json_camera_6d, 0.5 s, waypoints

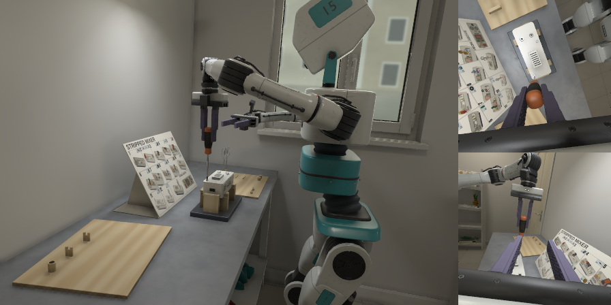R 4 -126 1432, -50 20 -84, -87 -16 47, 55. L -75 -54 1196, -4 98 20, 88 13 -45, 29. Base. Camera 486, 6 -98 -20
{"right": {"position": [0.004, -0.126, 1.432], "rotation": [0.038, -0.968, -0.249, -0.867, -0.156, 0.474], "gripper": 0.055}, "left": {"position": [-0.075, -0.054, 1.196], "rotation": [0.468, -0.158, 0.870, 0.883, 0.129, -0.451], "gripper": 0.029}, "base": [0.000, 0.000, 0.000]}

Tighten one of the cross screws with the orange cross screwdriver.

{"right": {"position": [0.003, -0.126, 1.432], "rotation": [0.037, -0.968, -0.248, -0.867, -0.155, 0.474], "gripper": 0.055}, "left": {"position": [-0.074, -0.050, 1.197], "rotation": [0.996, 0.057, -0.064, -0.074, 0.181, -0.981], "gripper": 0.000}, "base": [0.000, 0.000, 0.000]}
